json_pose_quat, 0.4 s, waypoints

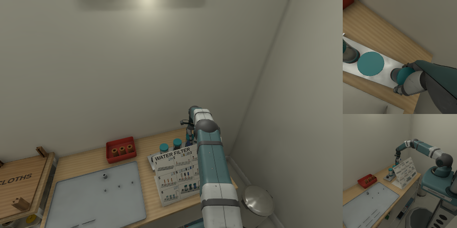R 650 -204 132, -58 12 -80, 79 -16 -59, 70, tips 13 41 125, 25 123 116, 5 129 120. Base. Camera 20 147 940, 74 -25 -62, -32 -95 0
{"arm": {"position": [0.650, -0.204, 0.132], "rotation": [0.242, -0.735, -0.602, 0.199], "gripper": 0.070, "thumb": [0.013, 0.041, 0.125], "index": [0.025, 0.123, 0.116], "middle": [0.005, 0.129, 0.120]}, "base": [0.000, 0.000, 0.000]}

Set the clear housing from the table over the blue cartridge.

{"arm": {"position": [0.670, -0.185, 0.131], "rotation": [0.312, -0.931, -0.182, 0.058], "gripper": 0.055, "thumb": [0.013, 0.053, 0.121], "index": [0.022, 0.120, 0.117], "middle": [0.004, 0.127, 0.121]}, "base": [0.000, 0.000, -0.001]}
